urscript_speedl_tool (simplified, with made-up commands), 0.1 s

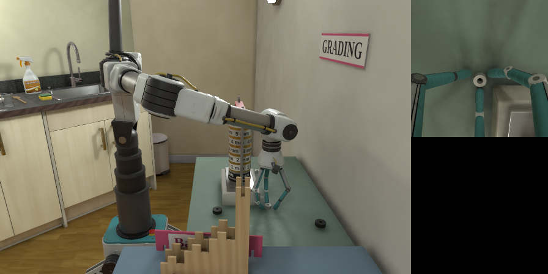R 203 558 899, 0 100 0, -86 0 52, 33, tips 0 -23 200, 20 11 199, -19 12 199. Base. Camera 569, -1 33 95, 100 2 0

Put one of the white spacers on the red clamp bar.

speedl(in_tool([0.000, 0.000, 0.000, 0.00, 0.00, 0.00]), a=5)
rq_move(212)
set_thumb([0.000, 0.025, -0.001])
set_index([-0.023, -0.011, -0.001])
set_middle([0.023, -0.012, -0.001])
set_base([0.000, 0.000, 0.00])
